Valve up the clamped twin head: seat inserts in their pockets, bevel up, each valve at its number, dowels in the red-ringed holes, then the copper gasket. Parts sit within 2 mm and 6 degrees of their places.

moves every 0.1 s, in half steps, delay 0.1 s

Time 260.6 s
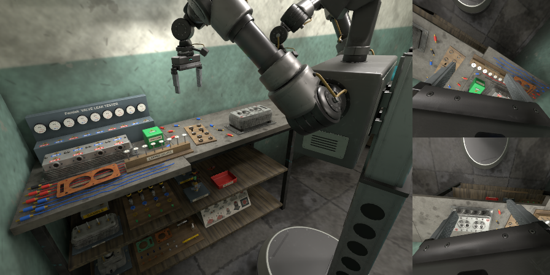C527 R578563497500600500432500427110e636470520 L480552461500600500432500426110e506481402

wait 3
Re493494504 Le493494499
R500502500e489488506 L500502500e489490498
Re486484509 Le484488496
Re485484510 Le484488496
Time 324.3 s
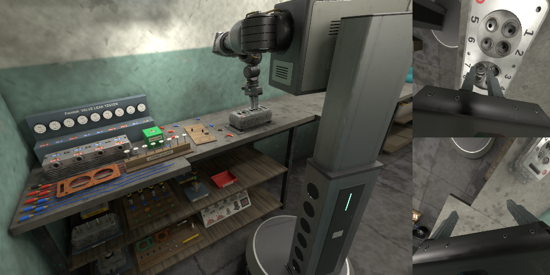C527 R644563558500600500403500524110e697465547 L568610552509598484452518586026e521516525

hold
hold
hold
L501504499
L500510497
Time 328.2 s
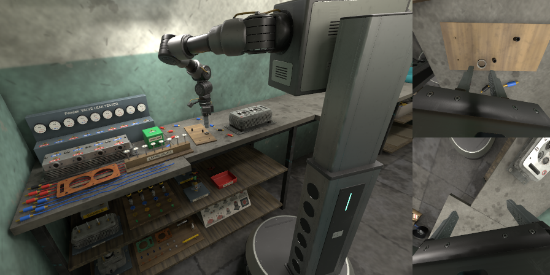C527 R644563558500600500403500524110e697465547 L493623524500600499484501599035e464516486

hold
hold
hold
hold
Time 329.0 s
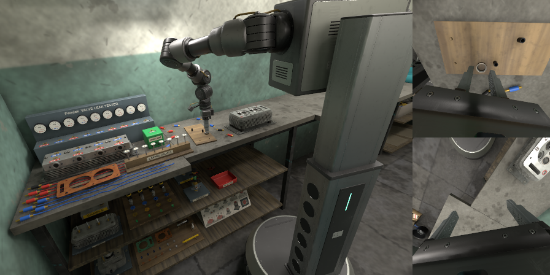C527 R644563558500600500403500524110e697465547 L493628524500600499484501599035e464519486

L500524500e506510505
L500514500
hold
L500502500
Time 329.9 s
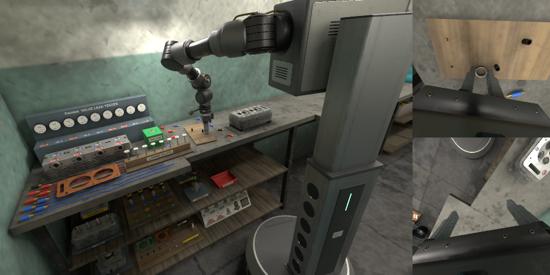C527 R644563558500600500403500524110e697465547 L493632524500600500483500599026e465521487

L500494500
L500484500500500500493
L500474500500500500504
L500468500
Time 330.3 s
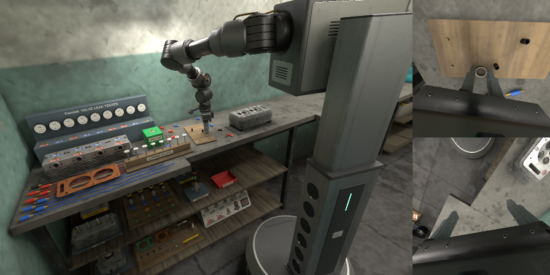C527 R644563558500600500403500524110e697465547 L493630524500600500483500599026e465521487

L507454501
L517432508
L539418514
L560418524e522450538
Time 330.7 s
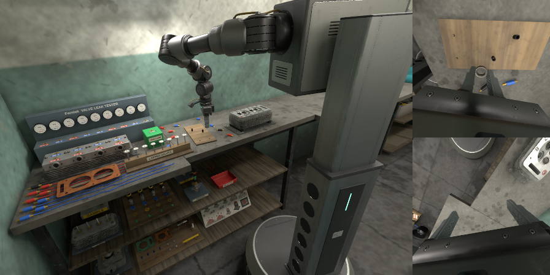C527 R644563558500600500403500524110e697465547 L495619525500600501483499599026e464515486

L584432533496494499500
L599452538491486497500
L609470542489480498500
L612486542490482496500
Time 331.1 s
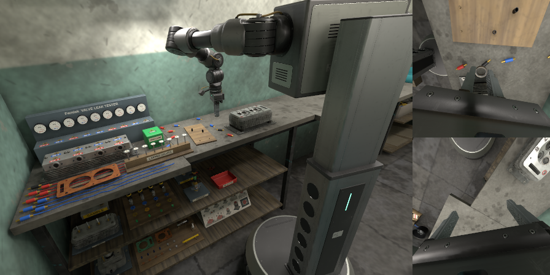C527 R644563558500600500403500524110e698465546 L512607532501600497477503597026e470507496

L612494542491484497500
L612498542493486496500e590508568
L612498542494486497500e592504560
L613498543494486497500
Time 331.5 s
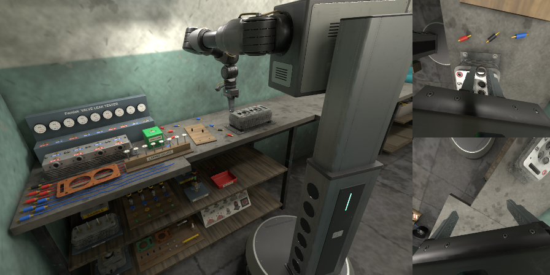C527 R644563558500600500403500524110e697465547 L534606540504600491467510594026e487509511

L613500543494486497500
L613498543493486496500
L610500541493484496500
L609502539493484496500
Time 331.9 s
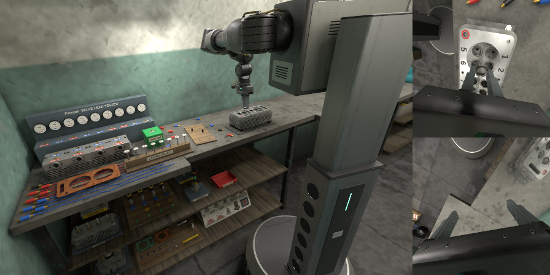C527 R644563558500600500403500524110e697465547 L556606549507599487458515589026e507511521

L594508534494488497500
L574516526
L546518516500498500500
L521518504
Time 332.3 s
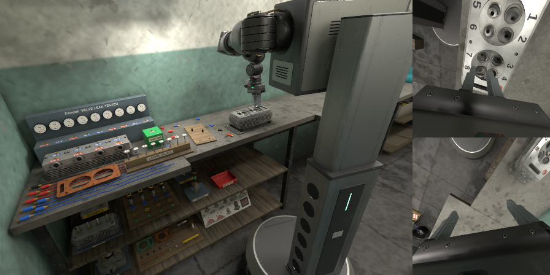C527 R644563558500600500403500524110e697465547 L574608556509598484452519586026e527515527

L504512498
hold
hold
hold
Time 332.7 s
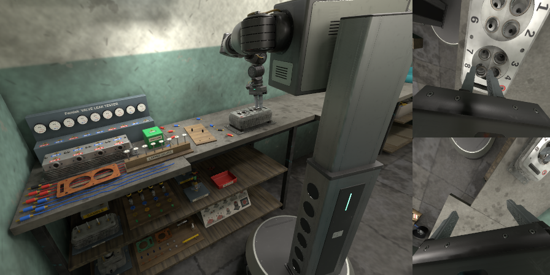C527 R644563558500600500403500524110e697465547 L575610556509598484452519586026e530517527

hold
L501506499
L500512497501500501500
L500514494
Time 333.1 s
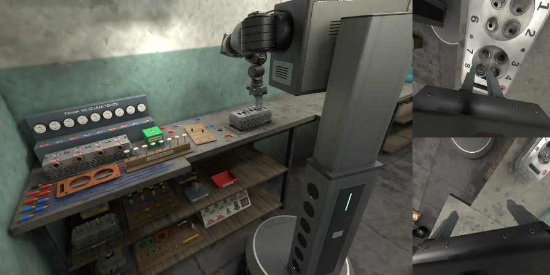C527 R644563558500600500403500524110e697465547 L575611556509598484452518586026e530517527

L500512497
hold
hold
hold
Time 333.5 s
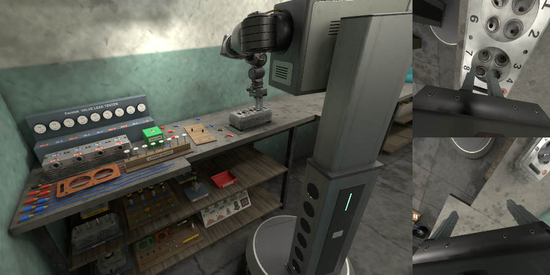C527 R644563558500600500403500524110e697465547 L575612555509598485452518586026e531519527

L500500497
L500500497500500500510
L500500497500500500504
hold
hold
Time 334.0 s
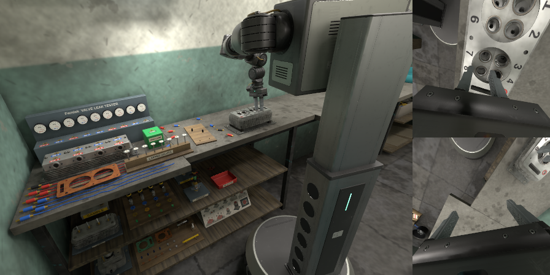C527 R644563558500600500403500524110e697465547 L575613555509598485452518586035e530519527

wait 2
L500498500
L499492501
L496484502500500500506e497482503
L489480498
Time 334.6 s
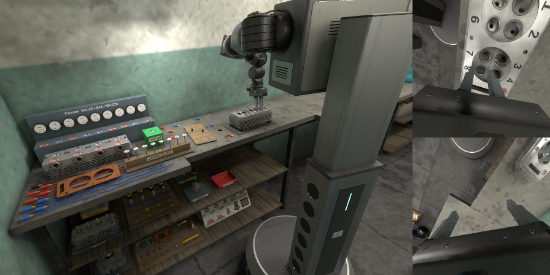C527 R644563558500600500403500524110e697465547 L575612555509598485452518586030e530519527

L479480491
L455482474
L432484458
L412486445501500501500
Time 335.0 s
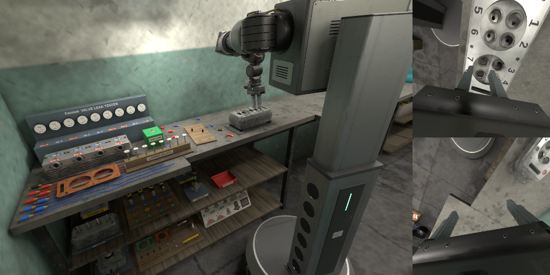C527 R644563558500600500403500524110e697465547 L569608552508598485452517586036e524515526

L405490441503500503500
L402492438504500504500e393484459
L402494438
L403496436503500503500
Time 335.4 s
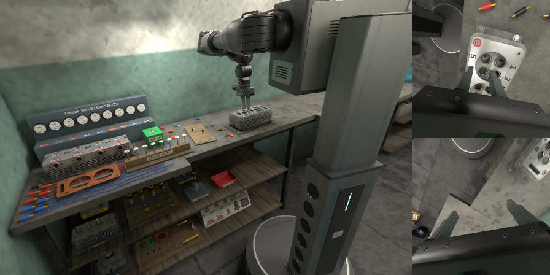C527 R644563558500600500403500524110e697465547 L551606540507599488451514586036e503513519

L403498436503500503500
L400496436504500501500
L402496438
L403498436501500501500e417488427
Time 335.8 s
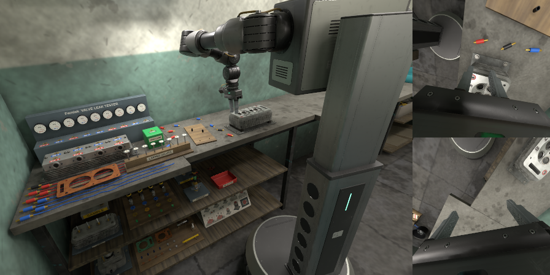C527 R644563558500600500403500524110e697465547 L531605527506599490451511587036e483511508

L403498436503500503500e421486420
L403496436503500503500e425484416
L402496435503500503500e428488407
L403498436503500503500
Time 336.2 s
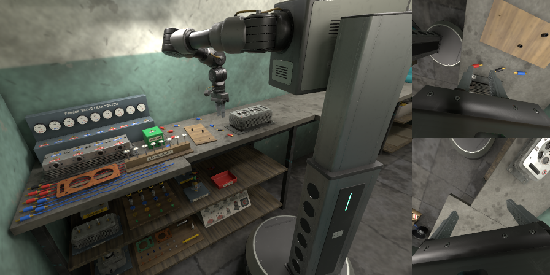C527 R644563558500600500403500524110e697464547 L512605514504600492451509587036e467509491

L402494438
L400496436503500503500
L403496436503500503500
L403496436503500503500
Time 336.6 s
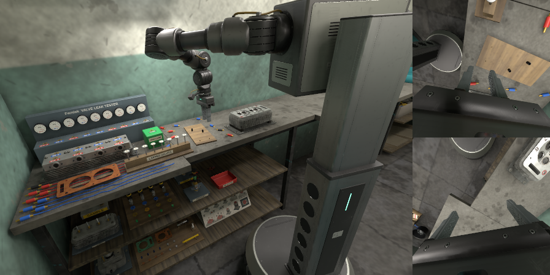C527 R644563558500600500403500524110e697465547 L493604501503600495451506587036e454508470

L403496436503500503500
L402496438503500503500e477496382
L402496438504500501500e484494386
L402498438506500503500
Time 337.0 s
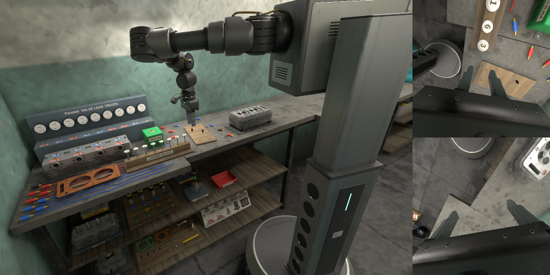C527 R644563558500600500403500524110e697465547 L474603489502600497451504587036e448507446

L403500439507500504500
L412504442
L421510447
L444514463
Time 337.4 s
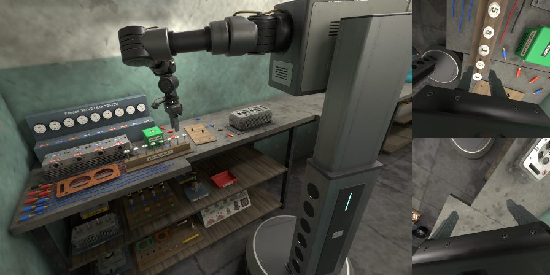C527 R644563558500600500403500524110e697465547 L455604476500600500451500587036e448508424

L467516480
L487510493
hold
hold
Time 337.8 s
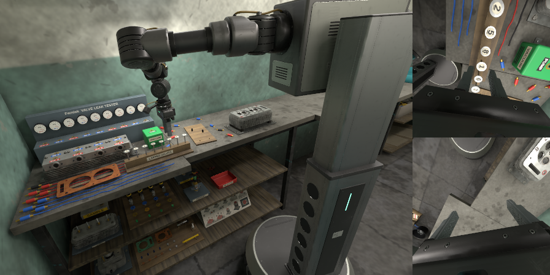C527 R644563558500600500403500524110e697465547 L449606472500600500451500587036e448508418

hold
hold
hold
L501500501
L503500503
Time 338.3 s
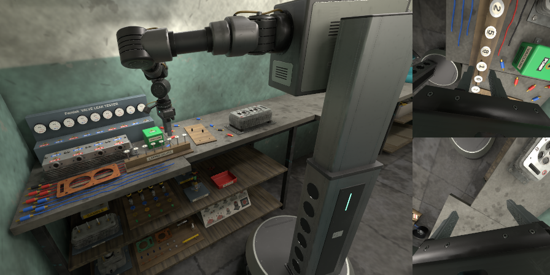C527 R644563558500600500403500524110e697465547 L449606472500600500451500587036e448508418

hold
hold
hold
L500512500
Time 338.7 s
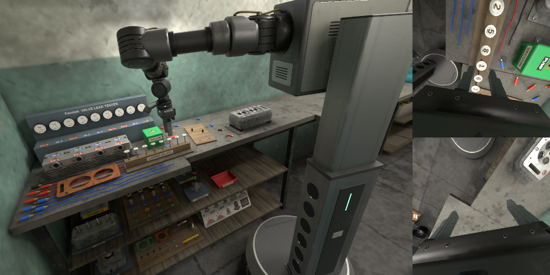C527 R644563558500600500403500524110e697465547 L449606472500600500451500587036e448508419

L499524499
L499532499
L499532499
L499526499
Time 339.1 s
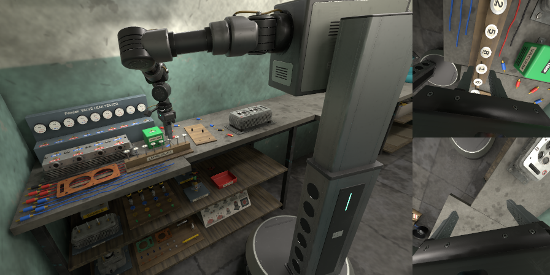C527 R644563558500600500403500524110e697465547 L449611472500600500451500587036e448509420

L499516499
L500508500
hold
hold
